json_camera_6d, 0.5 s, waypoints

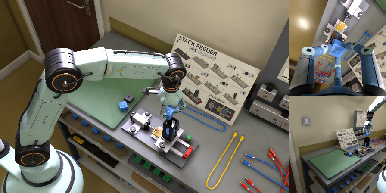R 94 55 1151, 1 60 80, 55 -67 49, 40, tips 0 -26 146, 25 15 146, -24 15 146. Base. Camera 2104, -1 -60 -80
{"arm": {"position": [0.094, 0.055, 1.151], "rotation": [-0.832, -0.442, 0.334, 0.554, -0.669, 0.495], "gripper": 0.040, "thumb": [0.000, -0.026, 0.146], "index": [0.025, 0.015, 0.146], "middle": [-0.024, 0.015, 0.146]}, "base": [0.000, 0.000, 0.000]}

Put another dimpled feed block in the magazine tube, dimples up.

{"arm": {"position": [0.110, 0.078, 1.163], "rotation": [-0.797, -0.478, 0.370, 0.604, -0.644, 0.469], "gripper": 0.025, "thumb": [0.000, -0.020, 0.144], "index": [0.015, 0.011, 0.142], "middle": [-0.015, 0.011, 0.143]}, "base": [0.000, 0.000, 0.000]}
